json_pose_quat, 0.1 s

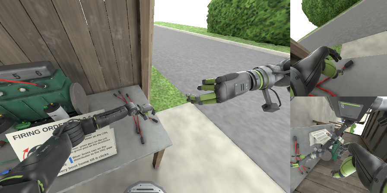R 386 -191 448, 64 59 -50, -67 74 2, 69, tips 15 5 124, 24 89 125, 7 88 125, -10 40 66, -22 39 59. L 561 -46 80, 6 -25 -97, -71 67 -22, 32, tips 15 -24 125, 23 -70 125, 6 -70 125, -10 -40 67, -21 -39 60. Base. Head 0 41. Camera 107 -2 676, 75 0 -66, 0 -100 0
{"right": {"position": [0.386, -0.191, 0.448], "rotation": [0.465, -0.308, 0.808, 0.187], "gripper": 0.069, "thumb": [0.015, 0.005, 0.124], "index": [0.024, 0.089, 0.125], "middle": [0.007, 0.088, 0.125], "ring": [-0.010, 0.040, 0.066], "little": [-0.022, 0.039, 0.059]}, "left": {"position": [0.561, -0.046, 0.080], "rotation": [0.020, 0.384, -0.914, 0.129], "gripper": 0.032, "thumb": [0.015, -0.024, 0.125], "index": [0.023, -0.070, 0.125], "middle": [0.006, -0.070, 0.125], "ring": [-0.010, -0.040, 0.067], "little": [-0.021, -0.039, 0.060]}, "base": [0.000, 0.000, 0.000], "head": [0.000, 0.720]}

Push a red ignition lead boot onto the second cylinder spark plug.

{"right": {"rotation": [0.466, -0.308, 0.808, 0.187], "gripper": 0.068, "little": [-0.021, 0.039, 0.059]}, "left": {"position": [0.570, -0.050, 0.064], "rotation": [0.062, 0.421, -0.900, 0.091], "gripper": 0.031, "thumb": [0.015, -0.023, 0.124], "middle": [0.006, -0.071, 0.125], "ring": [-0.010, -0.040, 0.066], "little": [-0.022, -0.039, 0.060]}}
